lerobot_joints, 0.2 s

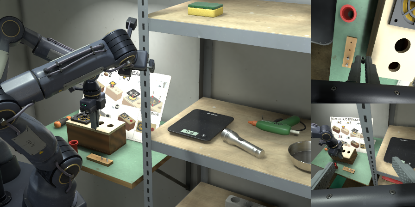R joints 5 -37 -10 105 23 70 128, 298 -283 480, 72 48 -50, 51 -86 -9, 110. L joints -14 38 12 96 -30 58 -35, 459 63 133, 0 -1 -100, 98 22 0, 8. Torso joints 479. Base. Camera -610 -1095 876, 72 57 -39, 62 -79 -2
{"right_j1.pos": 5.1, "right_j2.pos": -37.0, "right_j3.pos": -10.2, "right_j4.pos": 104.7, "right_j5.pos": 23.3, "right_j6.pos": 70.2, "right_j7.pos": 127.9, "right_grip.pos": 100, "left_j1.pos": -13.9, "left_j2.pos": 37.8, "left_j3.pos": 12.0, "left_j4.pos": 96.5, "left_j5.pos": -30.2, "left_j6.pos": 58.4, "left_j7.pos": -34.7, "left_grip.pos": 7, "t1.pos": 478.7, "forward.pos": 0.0, "left.pos": 0.0, "turn_left.pos": 0.0}

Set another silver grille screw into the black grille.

{"right_j1.pos": 5.1, "right_j2.pos": -37.0, "right_j3.pos": -10.2, "right_j4.pos": 104.7, "right_j5.pos": 23.3, "right_j6.pos": 70.2, "right_j7.pos": 127.9, "right_grip.pos": 100, "left_j1.pos": -14.1, "left_j2.pos": 36.6, "left_j3.pos": 10.5, "left_j4.pos": 93.3, "left_j5.pos": -28.0, "left_j6.pos": 61.8, "left_j7.pos": -30.0, "left_grip.pos": 0, "t1.pos": 478.7, "forward.pos": 0.1, "left.pos": 0.0, "turn_left.pos": 0.0}
